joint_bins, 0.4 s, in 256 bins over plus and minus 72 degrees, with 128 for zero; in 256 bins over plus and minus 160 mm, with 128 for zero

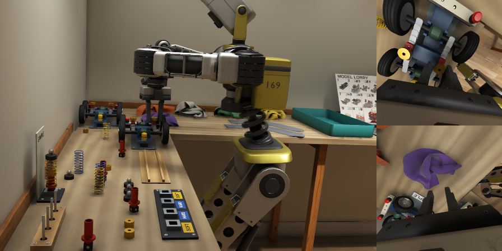R joints 119 103 -107 114 -91 103 -43, 290 -480 151, 0 0 -100, -81 59 0, 29. L joints 89 -16 -93 82 -90 87 -153, 308 -167 93, 0 0 -100, -95 -31 0, 34. Torso joints 370. Base. Camera 291 1311 384, -8 -98 -21, -100 6 7

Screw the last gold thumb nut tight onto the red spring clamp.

128 128 128 128 128 128 128 67 128 128 128 128 128 128 219 90 129 128 128 128
